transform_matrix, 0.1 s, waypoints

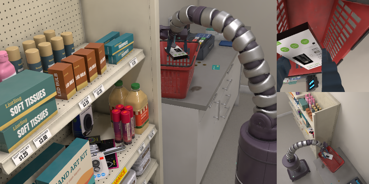R 642 -328 281, 37 -46 -81, 86 51 10, 87. Camera -29 1422 987, 40 -79 -46, -90 -43 -6
matrix: -0.359 0.857 0.371 0.642 0.729 0.505 -0.462 -0.328 -0.583 0.104 -0.806 0.281; gripper: 0.087

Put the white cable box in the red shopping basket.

matrix: -0.345 0.860 0.376 0.643 0.727 0.498 -0.472 -0.331 -0.593 0.110 -0.797 0.280; gripper: 0.078
